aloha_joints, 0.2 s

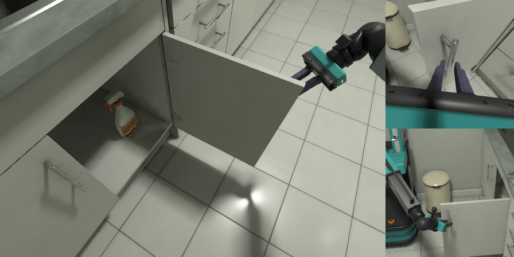R joints -28 77 263 48 -98 67, 570 496 554, -59 53 -61, 67 75 0, 25. Torso joints 368. Camera 53 502 1055, 46 28 -84, 51 -86 0
[-0.481, 1.352, 0.263, 0.845, -1.711, 1.174, 0.19, 0.368]

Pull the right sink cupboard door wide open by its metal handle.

[-0.434, 1.393, 0.272, 0.835, -1.773, 1.174, 0.19, 0.368]
